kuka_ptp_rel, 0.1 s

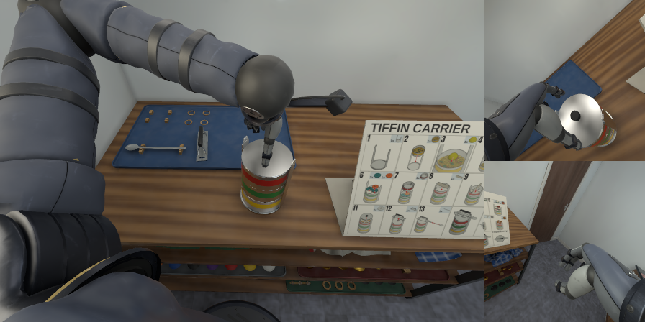R joints -43 48 113 129 86 -101 21, 208 -550 323, 35 -1 -94, 80 -52 30, 26, tips 15 26 124, 24 67 125, 6 67 125, -10 40 66, -21 39 59. L joints 118 44 -103 133 73 -95 110, 444 160 218, 3 1 -100, -92 -39 -3, 96, tips 15 12 123, 23 -103 125, 6 -103 125, -10 -40 66, -21 -39 60. Torso joints 624. Head 30 49. Camera 118 39 543, 57 33 -75, 50 -87 0

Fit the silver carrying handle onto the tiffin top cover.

; hold
